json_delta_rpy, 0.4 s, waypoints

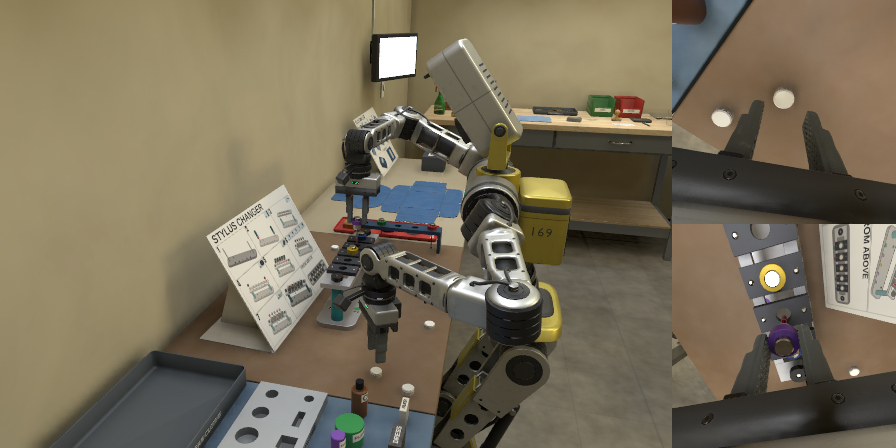R 387 -22 204, 0 0 -100, 100 -1 0, 29. L 249 363 61, 0 0 -100, 51 -86 0, 40. Base. Camera 63 1332 707, 26 -90 -35, -96 -27 0

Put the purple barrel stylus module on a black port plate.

{"right": {"position": {"x": -0.4, "y": -0.8, "z": -30.6}, "grip": 0.00}, "left": {"position": {"x": 0.1, "y": 0.0, "z": 0.0}}, "base": {"forward": -0.1, "left": 0.0, "turn_left": 0.0}}
